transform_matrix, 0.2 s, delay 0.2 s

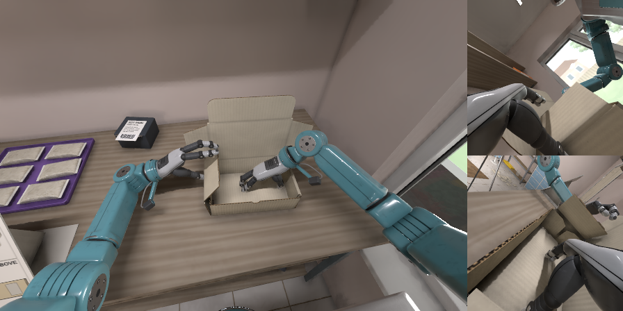R 473 -174 15, 7 2 -100, 14 99 3, 96, tips 15 -12 122, 21 106 124, 4 106 125. L 513 -14 126, 4 -93 -38, -2 38 -93, 96, tips 15 15 122, 21 -102 126, 4 -106 126. Base. Head -11 48. Camera 145 -15 557, 66 -13 -74, -20 -98 0
right matrix: -0.988 0.138 0.067 0.473 0.139 0.990 0.019 -0.174 -0.063 0.028 -0.998 0.015; gripper: 0.096; thumb: 0.015 -0.012 0.122; index: 0.021 0.106 0.124; middle: 0.004 0.106 0.125
left matrix: -0.999 -0.019 0.035 0.513 -0.040 0.377 -0.925 -0.014 0.004 -0.926 -0.377 0.126; gripper: 0.096; thumb: 0.015 0.015 0.122; index: 0.021 -0.102 0.126; middle: 0.004 -0.106 0.126
base: 0.000 0.000 0.000
head: -0.199 0.834

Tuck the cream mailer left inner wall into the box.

right matrix: -0.988 0.144 0.052 0.471 0.145 0.989 0.013 -0.176 -0.049 0.020 -0.999 0.002; gripper: 0.089; thumb: 0.018 -0.008 0.123; index: 0.021 0.105 0.125; middle: 0.003 0.098 0.127
left matrix: -0.999 -0.019 0.037 0.512 -0.041 0.322 -0.946 -0.023 0.007 -0.946 -0.323 0.129; gripper: 0.088; thumb: 0.016 0.009 0.124; index: 0.021 -0.105 0.124; middle: 0.004 -0.107 0.126
head: -0.198 0.834
